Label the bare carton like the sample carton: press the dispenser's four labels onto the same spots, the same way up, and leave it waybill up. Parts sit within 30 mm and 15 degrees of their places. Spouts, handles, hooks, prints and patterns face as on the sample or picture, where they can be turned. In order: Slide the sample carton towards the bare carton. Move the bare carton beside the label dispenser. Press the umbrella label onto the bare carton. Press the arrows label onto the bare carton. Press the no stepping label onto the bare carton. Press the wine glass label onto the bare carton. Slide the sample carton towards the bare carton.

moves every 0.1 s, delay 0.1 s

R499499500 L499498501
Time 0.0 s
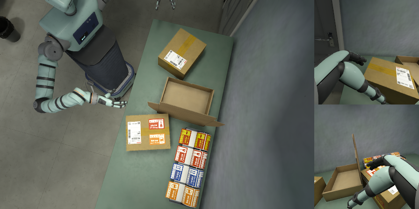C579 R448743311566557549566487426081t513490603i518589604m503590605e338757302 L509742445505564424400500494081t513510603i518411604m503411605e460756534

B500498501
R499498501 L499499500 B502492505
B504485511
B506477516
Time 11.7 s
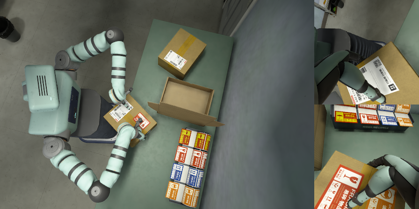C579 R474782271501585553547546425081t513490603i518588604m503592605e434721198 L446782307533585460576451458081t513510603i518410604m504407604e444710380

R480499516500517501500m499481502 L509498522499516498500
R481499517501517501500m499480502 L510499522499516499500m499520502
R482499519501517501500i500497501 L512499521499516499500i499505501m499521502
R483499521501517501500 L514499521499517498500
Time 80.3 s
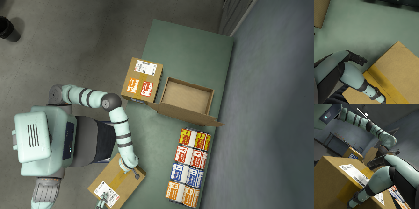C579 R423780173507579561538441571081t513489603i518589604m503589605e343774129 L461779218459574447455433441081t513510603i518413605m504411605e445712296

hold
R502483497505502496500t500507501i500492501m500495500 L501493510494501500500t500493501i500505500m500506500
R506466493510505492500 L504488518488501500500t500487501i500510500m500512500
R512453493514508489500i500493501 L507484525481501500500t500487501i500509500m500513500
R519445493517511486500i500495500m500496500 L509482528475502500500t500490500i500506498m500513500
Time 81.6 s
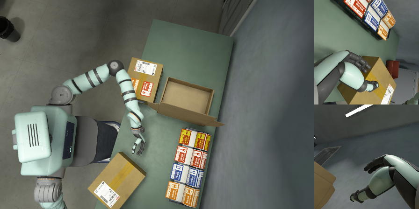C579 R462739171567520571527404502059t513501605i518570605m503575605e368794139 L471763238468496406446419522032t513484605i518439605m504439605e440743351

R558510520509517505500t500503500i500495500m500495500 L515501506475482501500
R556514522507515508500t500504500i500495500m500495500 L517502504478480503500
R553519522505514510500i500495500m500495500 L518502502480479505500e508489492
R552525522502515513500t500504500i500495500m500495500 L520503504482477506500e510493488
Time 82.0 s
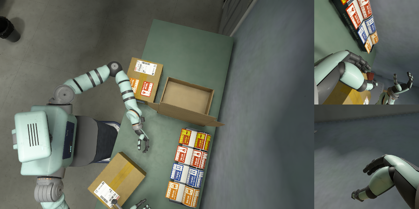C579 R489742180582516555531407480049t513505605i518564605m503569605e384780130 L479763241493460409438430536029t513482605i518440605m504440605e436755355

R551526527499513516500t500504500i500495500m500495500 L524506506486475509500
R549526531498511519500t500504500i500495500m500495500 L527507506489473512500
R545525535497510521500t500504500i500495500m500495500 L529508507492472514500
R541526536495509522500t500505500i500494500m500495500 L530510507495472518500
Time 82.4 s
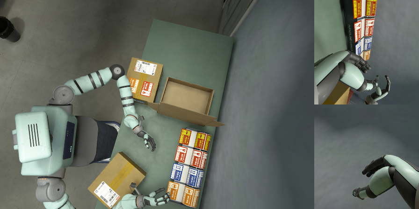C579 R512755191585534540546416471038t513510605i518558605m503562605e407770134 L491765244531442424435429528029t513482605i518440605m504440605e440755349

R536526536493507523500t500505500i500494500m500494500e548482534 L531512508498472521500
R531526535493504524500t500505500i500494500m500494500e544478535 L531515509501474524500
R526525533492502525500t500506500i500494500m500494500 L531517511503477527500
R522525532492501525500t500506500i500494500m500494500 L530521513504480529500
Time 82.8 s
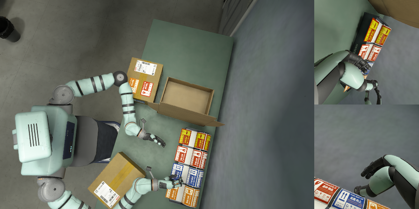C579 R528768206573563527569433472026t513515605i518551606m503556606e428763149 L507772249573456448452412507029t513482605i518440605m504440605e444755339

R518525530492499525500t500506500i500494500m500494500 L529524516504483530500
R515525528492497524500t500507500i500494500m500494500 L527527518504486532500
R512523526493496522500t500507500m500494500 L523530520504490532500
R509521523494495519500t500507499m500494499 L518530520503494529500
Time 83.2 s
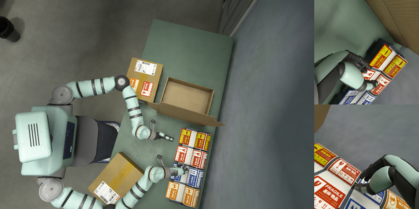C579 R537781219544588519589460480012t513522605i518545606m503548606e440755166 L521785257595498470496400493029t513482605i518440605m504440605e448748331

R506515518496496514500t500507500 L512523516501497522500
R503509512498497509500t500506500m500497500 L506515511500499515500
R500503505t500505500 L501507506500500508500
Rt500506499
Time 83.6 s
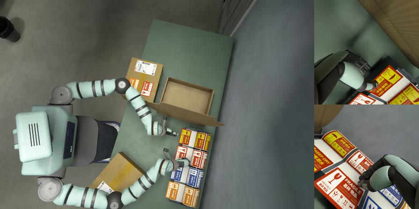C579 R539790227522596515597480488000t513530605i518540605m503543605e446752180 L528797264592531475530405492029t513482605i518440605m504440605e449746326

Rt500503499i500499500 L498499499
Rt500507498i500497499m500498499
Rt500505499i500497499
hold
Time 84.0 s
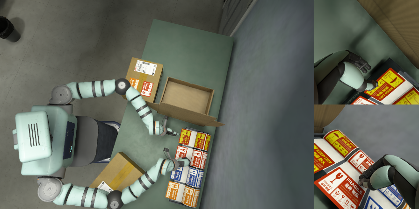C579 R539790227522597515597480488000t513534604i518541605m503541605e446752180 L528798264591533475532406492029t513482605i518440605m504440605e449747326

R498499500
Ri499498499
hold
hold
Rt501504499
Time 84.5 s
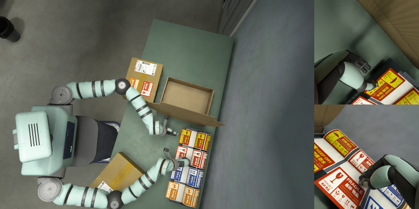C579 R539790227522597515597480488000t512533605i517540605m503541605e446752180 L528798265591533475532406492029t513482605i518440605m504440605e449747326

Rm501500500
hold
Rt501503499
hold
Ri501500500m499500500
Rt501504498
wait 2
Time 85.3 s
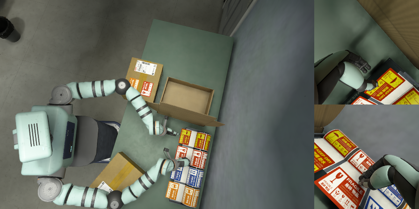C579 R539790227522597515597480488000t512533604i518540605m503541605e446752180 L528798265591533475532406492029t513482605i518440605m504440605e449747326

hold
L504498499t500497500i500503500m500502500
R498499500 L509498497t500495500i500505500m500504500
R498501499 L512498496t500494500i500505500m500504500
R499502499 L514498495t500495500i500505500m500504500
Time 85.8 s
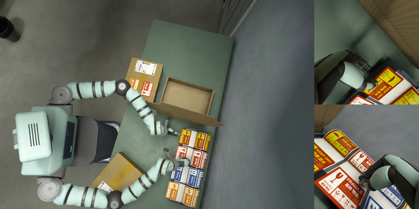C579 R539790227522597515597480488000t512533604i518540605m503541605e446752180 L530798264591533475532406492025t513479605i518442605m504441605e450747323

R499503500 L511498497t500495500i500505500m500504500
R498504500 L506498499t500495500i500506500m500504500
R498504500 Lt500495500i500506500m500505500
R498503500 L499498500t500495500i500506500m500505500
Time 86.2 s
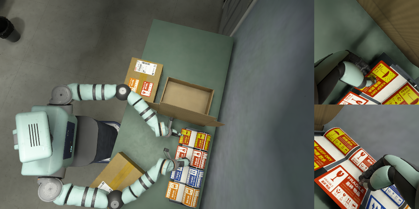C579 R540792227522597515597480488000t512533604i518540605m503541605e445753180 L535798262591533475532406492013t513473605i518449606m504446605e450748318

R498503500 Lt500495500i500506500m500505500
R498502500 Lt499495500i500506500m500505500
R498501500 Lt499494499m500505500
R499500500 Lm500505500
